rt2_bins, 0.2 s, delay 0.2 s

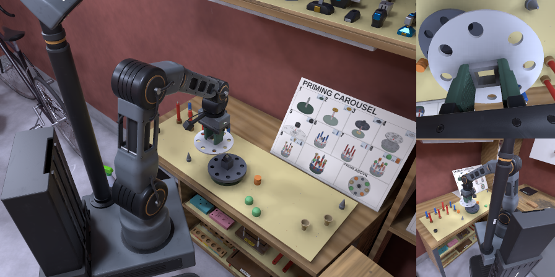R 330 229 148, -1 0 -100, -52 86 1, 31. Base. Camera 79 -675 922, 19 74 -64, 97 -26 -2

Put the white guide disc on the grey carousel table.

0 134 119 120 128 128 128 207 128 128 128
